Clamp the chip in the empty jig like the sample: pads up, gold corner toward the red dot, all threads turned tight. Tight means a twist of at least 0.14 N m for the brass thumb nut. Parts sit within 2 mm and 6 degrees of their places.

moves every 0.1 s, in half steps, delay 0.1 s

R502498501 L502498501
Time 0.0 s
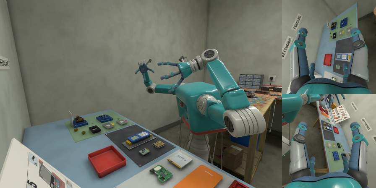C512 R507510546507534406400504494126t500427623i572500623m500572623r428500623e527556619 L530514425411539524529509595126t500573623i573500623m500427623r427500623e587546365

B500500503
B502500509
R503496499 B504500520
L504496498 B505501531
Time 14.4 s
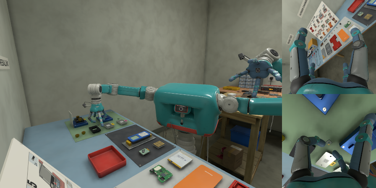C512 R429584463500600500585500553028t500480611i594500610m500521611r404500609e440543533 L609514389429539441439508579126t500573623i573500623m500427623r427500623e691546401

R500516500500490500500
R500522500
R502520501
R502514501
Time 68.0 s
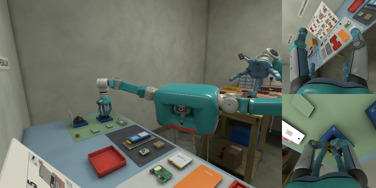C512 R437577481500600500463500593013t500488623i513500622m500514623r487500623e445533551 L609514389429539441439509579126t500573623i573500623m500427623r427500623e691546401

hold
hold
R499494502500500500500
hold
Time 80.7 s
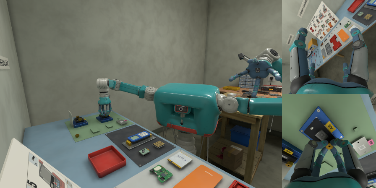C512 R437577481500600500547500412012t500488623i514500623m500514623r488500623e444536551 L609514389429539441439509579126t500573623i573500623m500427623r427500623e691546401

R501494498500608500500
R501494498500608500500
R501494498499608502500
R501494498499608502500
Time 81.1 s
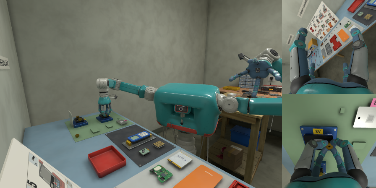C512 R437577481500600500469500405012t500488623i514500622m500514623r488500623e444535551 L609514389429539441439509579126t500573623i573500623m500427623r427500623e691546401

R499494497500608500500e502494501
R499494497500610500500
R499494497499610502500
R499494497499608502500
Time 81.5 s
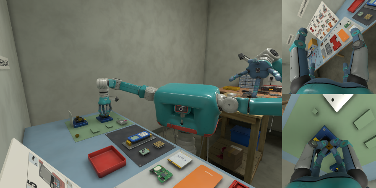C512 R437578481500600500410500457012t500488623i513500622m500513623r488500623e445534551 L609514389429539441439509579126t500573623i573500623m500427623r427500623e691546401

R499494497499608502500
R499494497499608502500
R498494499499606502500
R498494499499598502500e502494501
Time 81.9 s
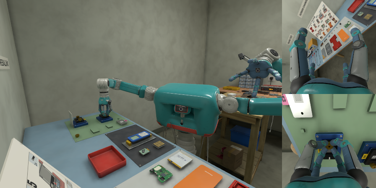C512 R437578481500600500406500535012t500488622i513500622m500514623r488500623e445534551 L609514389429539441439509579126t500573623i573500623m500427623r427500623e691546401

R498494499500584500500
R498494499500570500500
R498494499499556502500
R498494499499542502500
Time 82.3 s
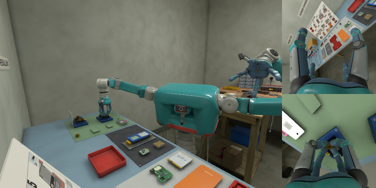C512 R437578481500600500434500575012t500488622i513500622m500514623r487500623e445534551 L609514389429539441439509579126t500573623i573500623m500427623r427500623e691546401

R497494501499528502500
R497494501500516500500
hold
Rm501473482
